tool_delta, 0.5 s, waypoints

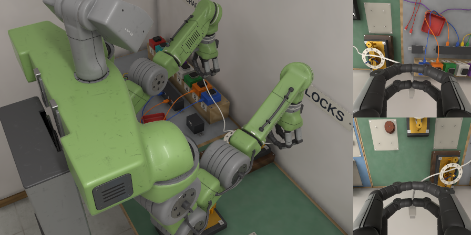R 315 863 823, 0 100 0, -50 0 87, 0, tips 18 -4 130, 18 5 131, -18 7 129, -18 -7 129. L 101 862 1180, 0 100 0, -49 0 87, 0, tips 19 4 131, 18 -5 131, -18 -7 130, -18 7 130. Base. Camera 1966, 0 68 74, 100 1 0

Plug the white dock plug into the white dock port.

R500504500501500500501t500523479i500466465m500468470r500532470 L500505501501500500501t499476478i500535464m500532469r500468469 B500617500
